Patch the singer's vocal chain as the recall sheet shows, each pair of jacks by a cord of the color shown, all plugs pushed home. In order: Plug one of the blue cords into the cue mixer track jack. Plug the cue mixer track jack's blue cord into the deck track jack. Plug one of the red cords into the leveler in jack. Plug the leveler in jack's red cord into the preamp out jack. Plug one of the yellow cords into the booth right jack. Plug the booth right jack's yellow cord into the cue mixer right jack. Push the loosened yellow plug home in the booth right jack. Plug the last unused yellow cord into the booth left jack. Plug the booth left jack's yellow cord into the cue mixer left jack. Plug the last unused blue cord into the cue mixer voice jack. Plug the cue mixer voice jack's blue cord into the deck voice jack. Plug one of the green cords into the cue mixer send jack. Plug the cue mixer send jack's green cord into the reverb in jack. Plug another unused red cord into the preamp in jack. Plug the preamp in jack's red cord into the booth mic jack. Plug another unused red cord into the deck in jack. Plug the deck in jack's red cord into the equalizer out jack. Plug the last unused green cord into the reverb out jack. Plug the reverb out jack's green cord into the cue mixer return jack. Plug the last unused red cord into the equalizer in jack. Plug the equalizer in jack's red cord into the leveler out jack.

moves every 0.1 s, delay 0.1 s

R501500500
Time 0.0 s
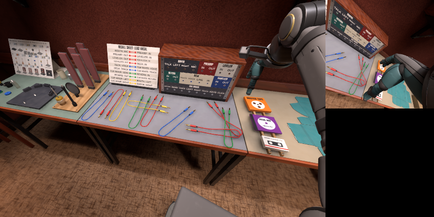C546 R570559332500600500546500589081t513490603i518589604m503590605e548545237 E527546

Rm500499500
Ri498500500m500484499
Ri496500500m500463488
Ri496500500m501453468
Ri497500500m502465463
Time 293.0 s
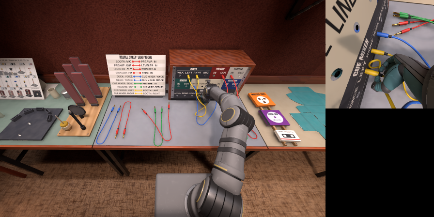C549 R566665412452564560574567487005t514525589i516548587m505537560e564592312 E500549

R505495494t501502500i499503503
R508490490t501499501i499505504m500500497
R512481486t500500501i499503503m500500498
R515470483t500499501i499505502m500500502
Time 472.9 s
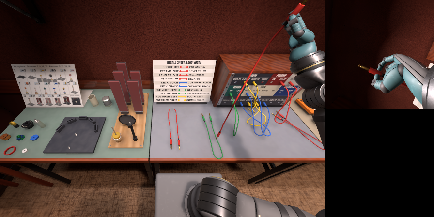C549 R575519339428440535544500590002t516528590i519547591m506538553e598594236 E500549

hold
Rt503511495i499489493
hold
hold
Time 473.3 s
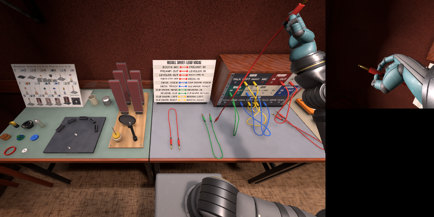C549 R575519339428440535544500590002t517528590i518547591m506538553e598594236 E500549

Rt501511495i502491495
hold
hold
Ri498489493
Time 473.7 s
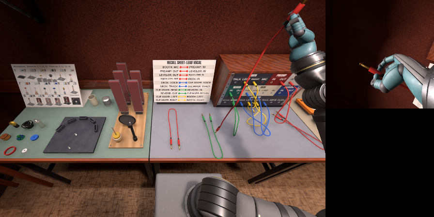C549 R575519339428440535544500590002t518528590i520547592m506538553e598594236 E500549

hold
hold
Ri501490494
hold
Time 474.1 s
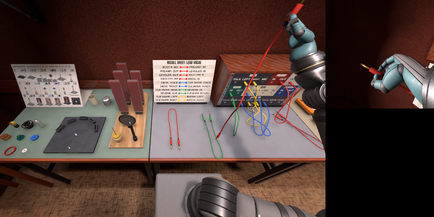C549 R575519339428440535544500590002t518528590i516547591m506538553e598594236 E500549

hold
hold
hold
hold
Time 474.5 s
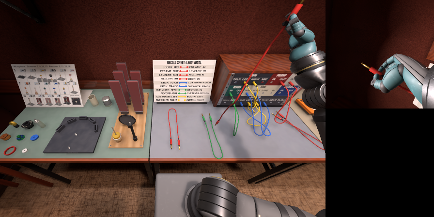C549 R575519339428440535544500590002t518528590i516547591m506538553e598594236 E500549

hold
hold
hold
hold
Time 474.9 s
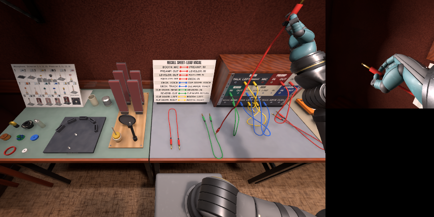C549 R575519339428440535544500590002t518528590i516547591m506538553e598594236 E500549

hold
hold
hold
hold
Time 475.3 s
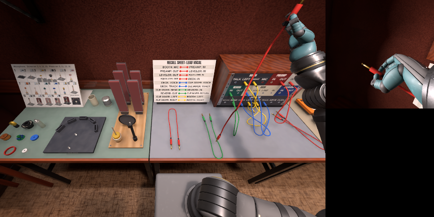C549 R575519339428440535544500590002t518528590i516547591m506538553e598594236 E500549

hold
Rt500510495
hold
hold
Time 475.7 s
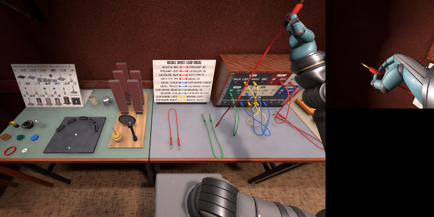C549 R575519339428440535544500590002t518528590i516547591m506538553e598594236 E500549

hold
hold
hold
hold
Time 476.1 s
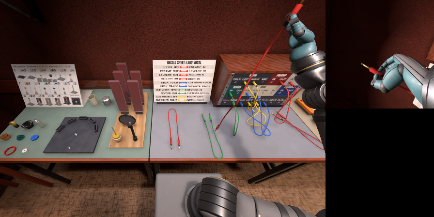C549 R575519339428440535544500590002t518528590i516547591m506538553e598594236 E500549

hold
hold
hold
B499499500
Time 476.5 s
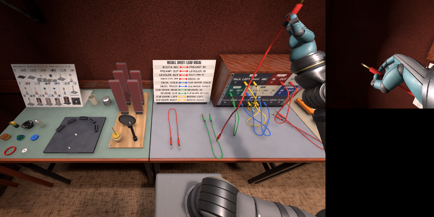C549 R575519339428440535544500590002t518528590i516547591m506538553e598594236 E500549

Rt499510495 B497492500
B493479499
B488464499
B483452499
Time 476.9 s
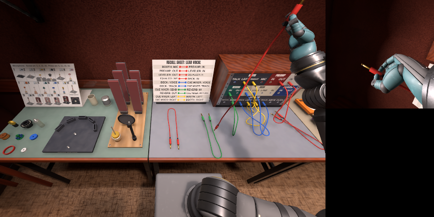C549 R575519339428440536544500590002t517528590i516547591m506538553e600594236 E500549

Rt500509496i502492495 B481444500
Rt500505498i501495497 B480441500
R500500501t500504498 B481443500
B483451500
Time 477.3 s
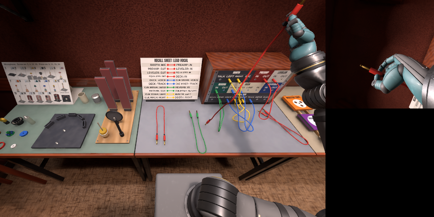C549 R575519339428440535544500590003t516528590i517547591m506538553e598594236 E500549

B487462500
Ri501496498 B492477500
hold
hold
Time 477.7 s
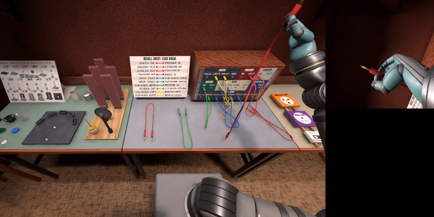C549 R575519339428440535544500590003t516527590i516547591m506538553e597594237 E500549

hold
hold
hold
hold
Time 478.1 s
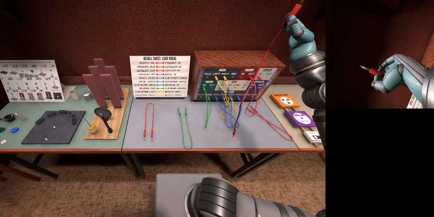C549 R575519339428440535544500590003t516527590i516547591m506538553e598594236 E500549

hold
hold
hold
hold
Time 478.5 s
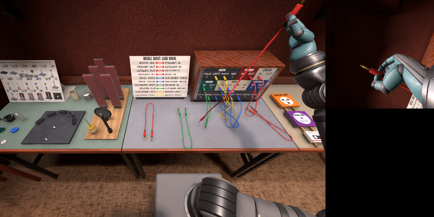C549 R575519339428440535544500590003t516527590i516547591m506538553e598594236 E500549

hold
hold
hold
R499500501
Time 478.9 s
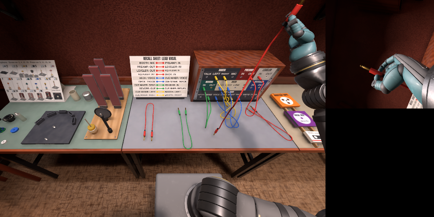C549 R575519339428440535544500590003t516527590i516547591m506538553e598594236 E500549

R498500500
R496500499
R493500498
R491501497
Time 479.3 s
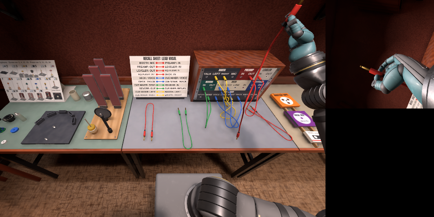C549 R574519339428440535544500590003t516527590i516547591m506538553e598594236 E500549

R490502497
R490503496
R489504496
R489505496
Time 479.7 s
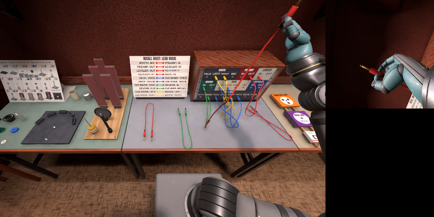C549 R571520338428440535544500590003t516527590i516547591m506538553e598594234 E500549

R489507496
R489509496
R490510496
R490512497
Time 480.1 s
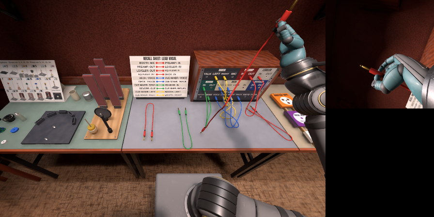C549 R568522336428440535544500590003t516527590i516547591m506538553e597596233 E500549

R491514497
R493517498
R495519500
R500519504
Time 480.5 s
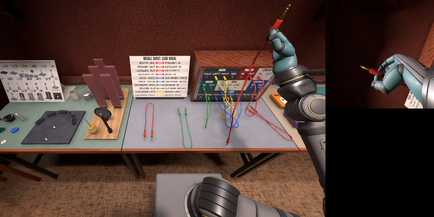C549 R565526335428440536544500590003t516527590i516547591m506538553e597599231 E500549

R506518509
R513521517
R519527524
R525536531
